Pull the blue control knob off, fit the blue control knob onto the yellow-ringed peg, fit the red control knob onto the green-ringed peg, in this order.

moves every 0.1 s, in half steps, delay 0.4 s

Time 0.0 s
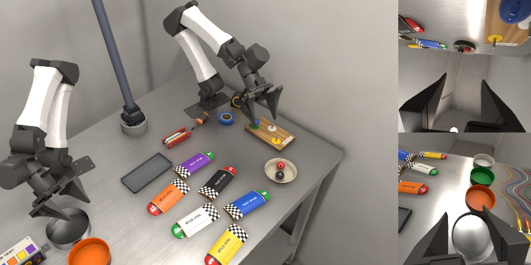C544 R418708387566558452460473412075 L555709468534551421591505542075

hold
L499500504501496501500
L497498511503492506496
L494500523508484514500
L487506532514476523491
L486514546521466530500
L482522559526460536495
L479526565528454537500
L476526567530452537496
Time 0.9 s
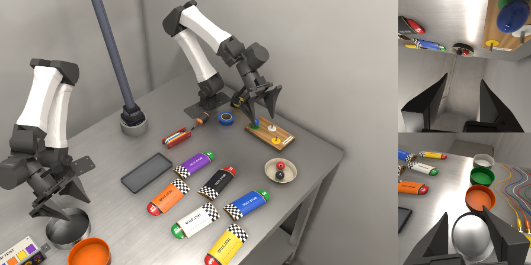C544 R418708387566558452460473412075 L554709471536557426587509549066

L477522566530454532500
L480518558526460525500
L484512546521468519500
L489508532515478513500
L495502518510486507500
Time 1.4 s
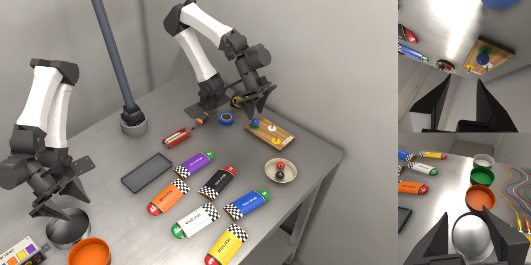C544 R418708387566558452460473412075 L548716486536582456559517579057

L498500507
hold
hold
L506508497500500500495
L511520495500500500489
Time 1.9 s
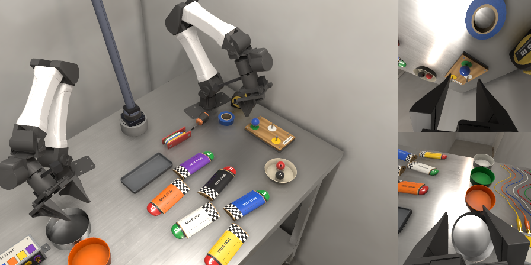C544 R418708387566558452460473412075 L545718495532591475539511591057

L517536489
L523544486
L522546485499502501500
L519540488
L511530492
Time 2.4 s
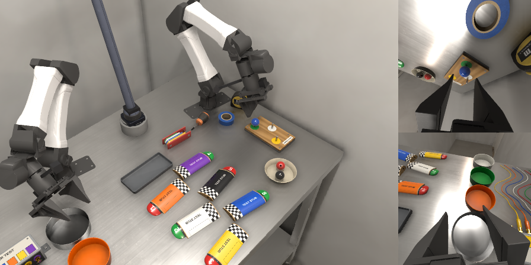C544 R418708387566558452460473412075 L546720494532591475539511591046

L506520494500500500497
L501510499500500500497
hold
hold
hold
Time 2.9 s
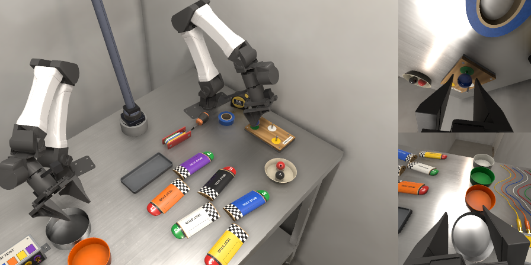C544 R418708387566558452460473412075 L551729491532591475540511591045

hold
L501502501
L503502503500500500460
L501502501500500500460
L500502500500500500466
hold
L501500501
L503492500
L503484500499500499500
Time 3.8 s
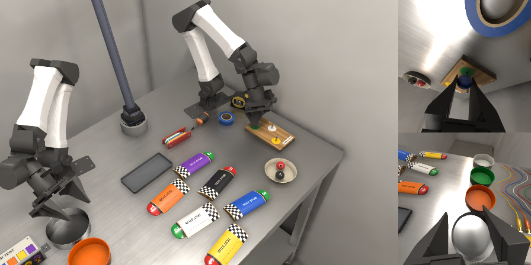C544 R418708387566558452460473412075 L551730491532591474539512591029

L504472499
L504464499
L504464501
L504470501
hold
L501492499
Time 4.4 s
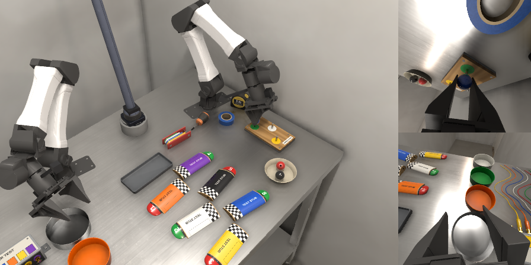C544 R418708387566558452460473412075 L551727491532591474539512591029

hold
hold
L513496488
L526498472499500499500
L542502451
L554504437
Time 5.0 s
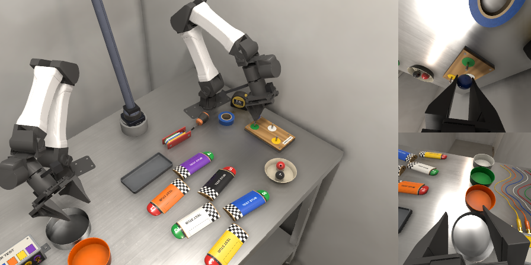C544 R418708387566558452460473412075 L551723491532591474539512591029

L562504429
L562504432
L549504444
L535502461
L519502479
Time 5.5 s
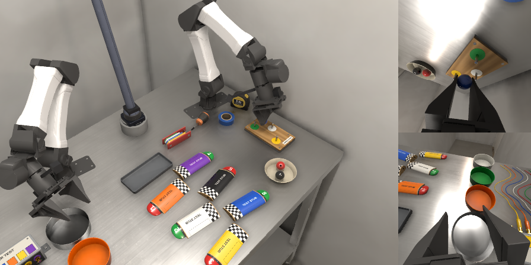C544 R418708387566558452460473412075 L558723483532591474540512591029

L512500489
hold
hold
L501506499501500499500
L499514501
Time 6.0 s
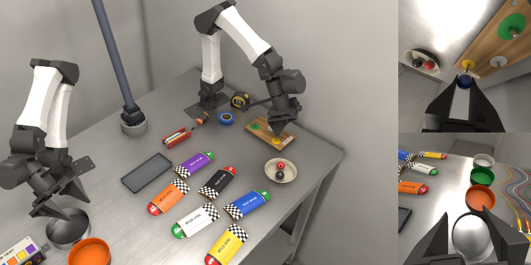C544 R418708387566558452460473412075 L568724472532591474540512591029

L499516501
L499516501
L499512499
L499510499
hold
